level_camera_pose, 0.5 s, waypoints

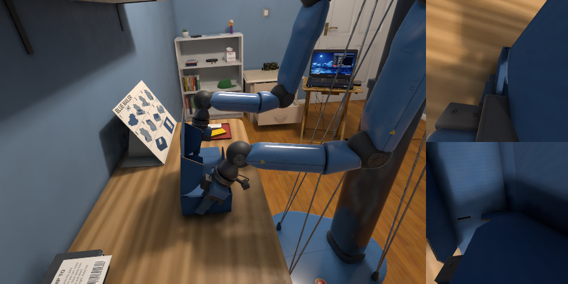R -105 503 770, -22 95 -22, -97 -25 -9, 0. L -76 534 521, -56 83 -4, -7 0 100, 13. Base. Camera 565, -3 50 87, 100 7 0
R474626442478595478403475491000 L481633380444583496493500600013 B500500500

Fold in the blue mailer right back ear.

R469627428472593477405469491000 L481634380443582495491500600000
